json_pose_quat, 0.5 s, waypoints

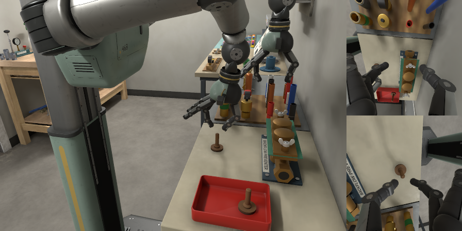R 393 16 92, -18 1 -98, -98 1 18, 25, tips 0 -22 145, 23 102 129, 0 21 147, -23 102 129. L 551 157 209, 0 0 -100, 100 1 0, 69, tips 0 44 145, 23 -102 129, 0 -43 147, -23 -102 129. Base. Camera 483 -725 468, -28 86 -42, 96 28 -5
{"right": {"position": [0.393, 0.016, 0.092], "rotation": [0.059, 0.702, -0.706, -0.067], "gripper": 0.025, "thumb": [0.000, -0.022, 0.145], "index": [0.023, 0.102, 0.129], "middle": [0.000, 0.021, 0.147], "ring": [-0.023, 0.102, 0.129]}, "left": {"position": [0.551, 0.157, 0.209], "rotation": [0.001, 0.705, 0.709, 0.001], "gripper": 0.069, "thumb": [0.000, 0.044, 0.145], "index": [0.023, -0.102, 0.129], "middle": [0.000, -0.043, 0.147], "ring": [-0.023, -0.102, 0.129]}, "base": [0.000, 0.000, 0.000]}

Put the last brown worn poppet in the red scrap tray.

{"right": {"position": [0.393, 0.016, 0.062], "rotation": [0.056, 0.703, -0.707, -0.063], "gripper": 0.017, "thumb": [0.000, -0.018, 0.145], "index": [0.023, 0.102, 0.130], "middle": [0.000, 0.016, 0.147], "ring": [-0.023, 0.102, 0.130]}, "left": {"rotation": [0.000, 0.706, 0.708, 0.001], "gripper": 0.070}}
